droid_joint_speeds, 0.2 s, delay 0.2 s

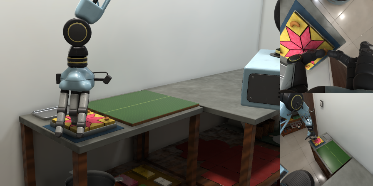R joints 16 48 28 110 -37 31 -74, 669 73 827, -2 3 -100, -35 94 3, 5, tips 0 -16 158, 30 111 168, 0 12 160, -30 110 169. Torso joints 534. Camera 99 906 1174, 39 -89 -24, -91 -41 2

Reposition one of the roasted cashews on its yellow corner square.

[-0.01, 0.02, -0.01, -0.01, -0.01, -0.01, 0.00, 1.00, 0.000, 0.000, 0.000, 0.000, 0.000, 0.000, 0.000, 0.000, 0.000, 0.000, 0.000, 0.000, 0.000]
